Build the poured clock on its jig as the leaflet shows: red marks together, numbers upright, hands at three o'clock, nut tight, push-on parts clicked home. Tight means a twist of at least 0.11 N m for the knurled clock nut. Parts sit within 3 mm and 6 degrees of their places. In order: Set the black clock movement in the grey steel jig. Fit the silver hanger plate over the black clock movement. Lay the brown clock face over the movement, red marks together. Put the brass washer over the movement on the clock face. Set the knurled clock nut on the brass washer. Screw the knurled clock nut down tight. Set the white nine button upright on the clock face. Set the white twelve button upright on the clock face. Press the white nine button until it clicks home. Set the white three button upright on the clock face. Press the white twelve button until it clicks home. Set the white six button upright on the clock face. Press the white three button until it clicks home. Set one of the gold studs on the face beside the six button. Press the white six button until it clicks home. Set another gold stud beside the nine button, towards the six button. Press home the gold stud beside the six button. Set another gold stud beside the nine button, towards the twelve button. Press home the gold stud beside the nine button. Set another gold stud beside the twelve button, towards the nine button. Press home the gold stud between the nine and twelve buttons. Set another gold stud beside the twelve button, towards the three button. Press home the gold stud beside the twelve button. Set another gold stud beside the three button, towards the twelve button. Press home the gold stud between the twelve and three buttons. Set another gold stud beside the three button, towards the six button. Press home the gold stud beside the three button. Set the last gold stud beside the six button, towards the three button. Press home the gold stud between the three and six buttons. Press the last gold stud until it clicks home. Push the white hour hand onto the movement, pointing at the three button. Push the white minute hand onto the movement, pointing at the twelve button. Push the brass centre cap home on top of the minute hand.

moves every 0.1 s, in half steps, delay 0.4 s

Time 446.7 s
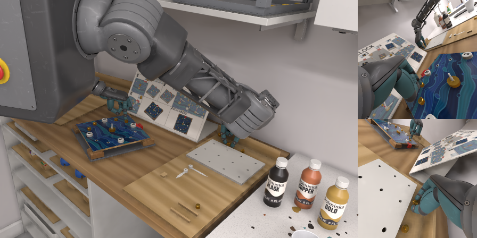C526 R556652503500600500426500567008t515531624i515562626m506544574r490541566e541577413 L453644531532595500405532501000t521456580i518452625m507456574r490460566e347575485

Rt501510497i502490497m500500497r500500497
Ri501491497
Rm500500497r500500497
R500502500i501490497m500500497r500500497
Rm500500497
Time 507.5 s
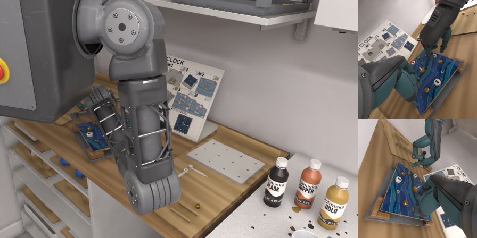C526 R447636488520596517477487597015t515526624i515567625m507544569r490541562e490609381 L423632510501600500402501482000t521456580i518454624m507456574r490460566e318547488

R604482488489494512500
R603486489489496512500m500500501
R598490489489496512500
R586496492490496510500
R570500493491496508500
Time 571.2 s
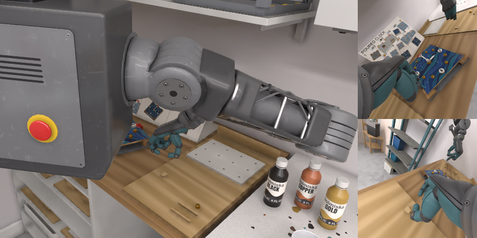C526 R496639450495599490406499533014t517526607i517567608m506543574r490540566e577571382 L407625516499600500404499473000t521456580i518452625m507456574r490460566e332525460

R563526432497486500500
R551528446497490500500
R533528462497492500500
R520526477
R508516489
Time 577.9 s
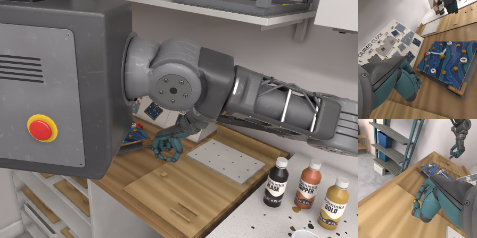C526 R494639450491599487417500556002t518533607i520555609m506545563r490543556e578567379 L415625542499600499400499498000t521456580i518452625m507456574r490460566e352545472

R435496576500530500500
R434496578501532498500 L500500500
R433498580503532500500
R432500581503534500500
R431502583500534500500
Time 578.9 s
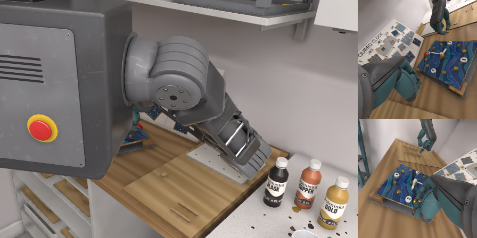C526 R460637491485599493460501592002t518533607i520555609m506545563r490543556e546604410 L415625542498600500400498498000t521456580i518452625m507456574r490460566e352545472

R470512537500514500500
R480512523500510500500
R492508511
R498504503
hold
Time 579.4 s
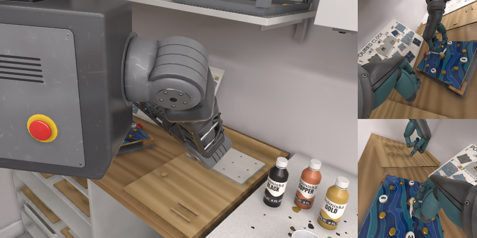C526 R445638509485599497483501598002t518533607i520555609m506545563r490543556e524608424 L415625542498600500400498498000t521456580i518452625m507456574r490460566e352545472

hold
hold
hold
hold
R502504501
R503506502
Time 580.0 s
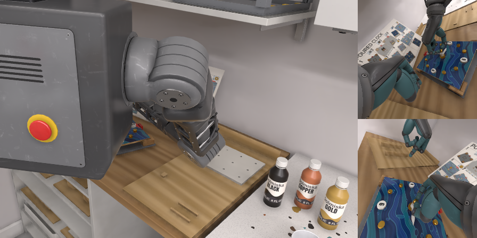C526 R444640511485599497486501599002t518533607i520555609m506545563r490543556e520608426 L415625542498600500400498498000t521456580i518452625m507456574r490460566e352545472

R505506504
R503506502
R502506501
R500508500
R500506500
R499506502
hold
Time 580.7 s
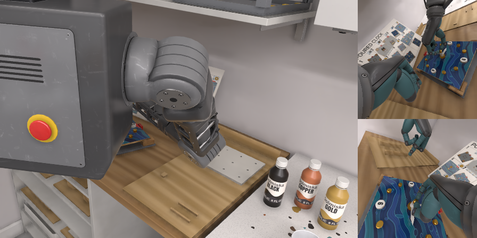C526 R444641512485599497486501599002t518533607i520555609m506545563r490543556e520609425 L415625542498600500400498498000t521456580i518452625m507456574r490460566e352545472

hold
R500500500
hold
hold
hold
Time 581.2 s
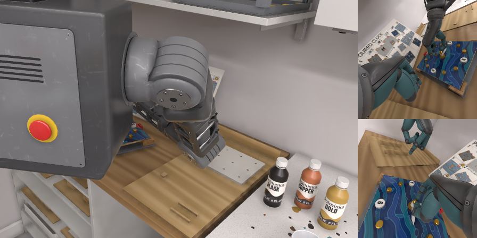C526 R444642512485599497486501599002t518533607i520555609m506545563r490543556e520609425 L415625542498600500400498498000t521456580i518452625m507456574r490460566e352545472

hold
Rt500510494i502485490m500499501r500500501
R500502500t502518489i504479484
Rt502521486i505477481m500500501
hold
Rm500501499r500500499
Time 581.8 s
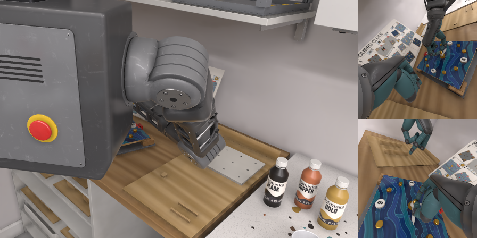C526 R444642512485599497486501599002t518533607i520555609m506545563r490543556e520609425 L415625542498600500400498498000t521456580i518452625m507456574r490460566e352545472

hold
hold
R501508498
R502512497
R504522495
R505530494
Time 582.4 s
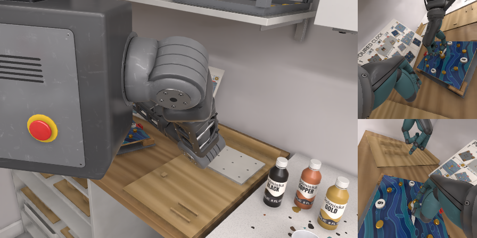C526 R444642512484599497486500599002t518533608i519555609m506545563r490543556e520609425 L415625542498600500400498498000t521456580i518452625m507456574r490460566e352545472

R507540490t503522485i506478483
R508546489
hold
hold
R506532495
R505520496
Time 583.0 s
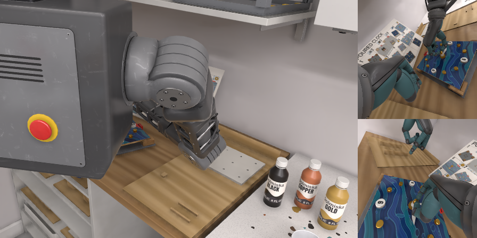C526 R444643511483599499485499599002t518533607i519555609m506545563r490543556e520609424 L415625543498600500400498498000t521456580i518452625m507456574r490460566e352545472

R503510500
R500500503
R500496503
hold
Rt502521486i505479484
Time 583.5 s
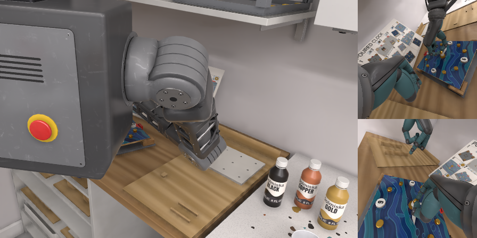C526 R444643511483599498485499599002t518534606i519556608m506545563r490543556e520610424 L415625542498600500400498498000t521456580i518452625m507456574r490460566e352545472

R500498500t501517489i504483487m500500499r500501499
Rt501512492i503487491
Rt501510493i503488492
Rt501509495i502490494
Rt500503498i501496498
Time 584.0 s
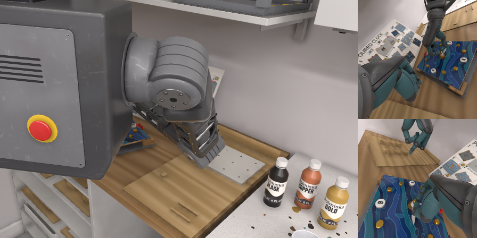C526 R444643512485599497486501599002t518533608i518555609m506545563r490543556e519609425 L415625542498600500400498498000t521456580i518452625m507456574r490460566e352545472

Rt500499500i500501500
Rt500497500i500503500
R500496500t500494500i499506500
R502486501t499486501i498518499m500499505r500498505
R506470499t498485500i498520498m500499506r500497506
R515452496t498490500m500498508r500498506e516486512
R528438493500502497500t499497498i499506499m500499507r500499506
R551432488500504493500m500500506r500499505
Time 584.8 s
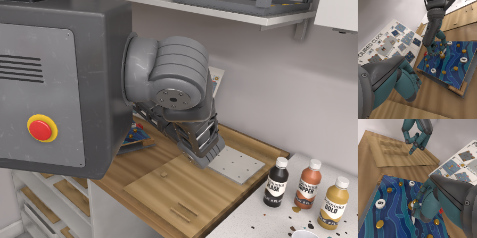C526 R444642511485599497486500599006t518530608i518557609m506545562r490544555e519609425 L415625542498600500400498498000t521456580i518452625m507456574r490460566e352545472

R570434483502504491500r500499504
R590446477502504491500m500500502
R598458476500504490500r500500501
R601474475500506490500
R600484477500506490500
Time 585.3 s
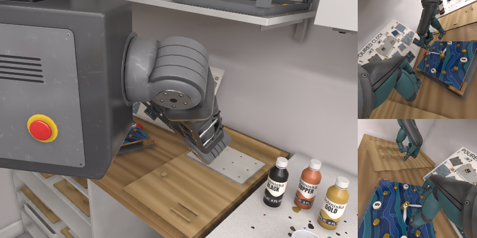C526 R450629510487599498487500599028t516517607i516576608m506543572r490541564e524606427 L415625542498600500400498498000t521456580i518452625m507456574r490460566e352545472

R591492478500504490500e564480465
R576498482500504490500e554480468
R554504488
R533510492501502496500
R516508495
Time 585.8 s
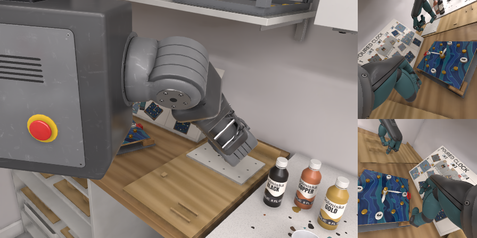C526 R475620504495600500492500600027t516518606i516576608m506543574r490540566e540602419 L415625542499600500400499498000t521456580i518452625m507456574r490460566e352545472

hold
R502500501
hold
hold
hold
